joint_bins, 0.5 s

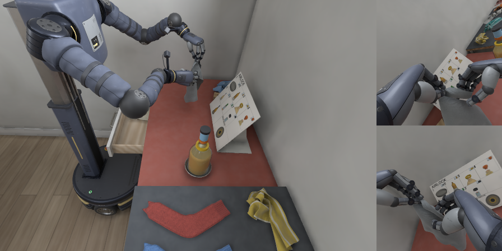R joints 65 24 -98 106 162 50 -9, 545 107 1062, 28 91 -31, 95 -30 0, 25, tips 15 27 124, 21 67 126, 4 67 125, -13 67 121, -28 70 110. L joints 38 39 -29 116 47 -67 14, 573 139 1124, 29 -18 -94, -79 50 -34, 0, tips 15 -40 125, 22 -50 126, 4 -50 126, -13 -47 122, -28 -49 110. Torso joints 808. Base. Camera 492 -847 1572, 5 73 -69, 100 1 8

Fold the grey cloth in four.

127 126 128 126 128 128 128 41 128 132 128 128 123 128 128 123 128 128 124 128 128 125 128 128 128 128 128 128 128 128 0 128 128 128 128 128 128 128 128 128 128 128 128 128 128 128 128 128 128 128
